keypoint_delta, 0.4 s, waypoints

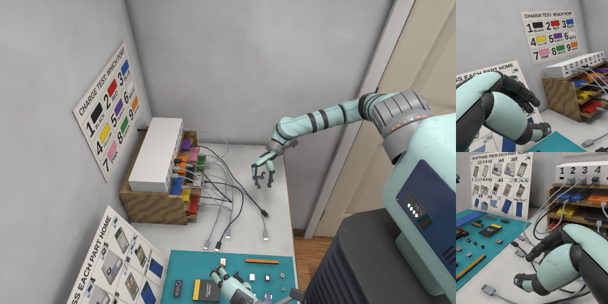R 121 742 584, 10 65 -75, -99 0 -12, 12, tips 12 22 104, 13 57 105, 5 36 62. L 5 667 265, -16 69 70, 84 47 -26, 26, tips 13 -20 104, 18 -58 105, 4 -58 105. Base. Camera 875, 0 71 70, 100 0 0

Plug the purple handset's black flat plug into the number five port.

R462601474574482527592479504t500500500i500500500m500500500 L500500500504502499496497501t500500500i500500500m500500500 B500500500
